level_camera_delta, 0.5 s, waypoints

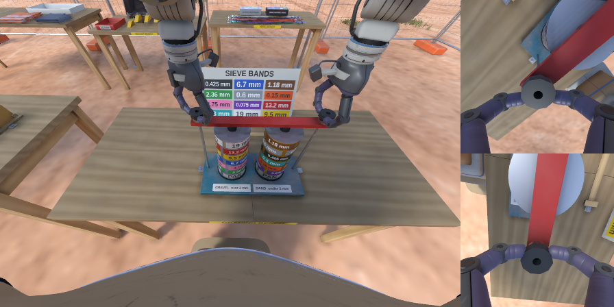R 244 271 320, 0 100 1, -9 -1 100, 26, tips 0 -21 128, 0 21 129. L -92 273 320, -2 100 -1, 74 1 -68, 28, tips 0 24 130, 0 -20 129. Base. Camera 548, 0 80 60, 100 -1 0

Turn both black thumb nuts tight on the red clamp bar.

R510501501500535501487t500507497i500488494 L504500504500536500485t500490496i500513494 B500500500
